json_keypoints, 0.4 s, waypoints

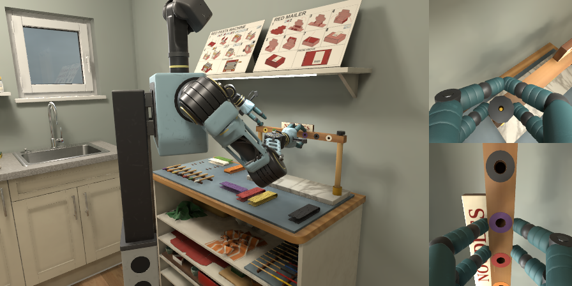R 599 184 1146, 86 50 1, 1 0 -100, 21, tips 19 -18 131, 19 19 131, -19 19 131, -19 -18 130. L 516 401 1189, 73 -15 -66, -20 -98 0, 0, tips 19 8 126, 19 -2 124, -19 -19 130, -19 21 130. Base. Camera -85 -911 1368, 25 95 -20, 96 -26 -2
{"right": {"points": [495.6, 123.7, 1144.9, 599.1, 183.9, 1166.5, 599.6, 184.0, 1125.8], "thumb": [18.7, -18.0, 130.8], "index": [18.6, 18.9, 130.6], "middle": [-18.6, 18.8, 130.6], "ring": [-18.6, -18.1, 130.3]}, "left": {"points": [428.2, 418.9, 1268.4, 514.3, 391.3, 1188.8, 518.2, 410.9, 1188.8], "thumb": [18.6, 7.9, 126.2], "index": [18.6, -2.3, 124.4], "middle": [-18.6, -18.9, 129.9], "ring": [-18.6, 20.6, 130.4]}, "base": [0.0, 0.0, 0.000]}

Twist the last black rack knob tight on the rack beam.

{"right": {"points": [496.8, 124.2, 1141.4, 600.4, 184.5, 1155.1, 600.6, 184.5, 1129.1], "thumb": [18.8, 13.9, 113.8], "index": [19.6, -26.1, 98.7], "middle": [-17.6, -25.3, 100.6], "ring": [-17.6, 28.0, 92.3]}, "left": {"points": [456.8, 468.7, 1266.2, 497.9, 384.2, 1188.9, 529.5, 409.2, 1188.9], "thumb": [18.6, 18.8, 131.2], "index": [18.6, -19.0, 131.3], "middle": [-18.6, -17.7, 131.8], "ring": [-18.6, 16.5, 131.4]}}
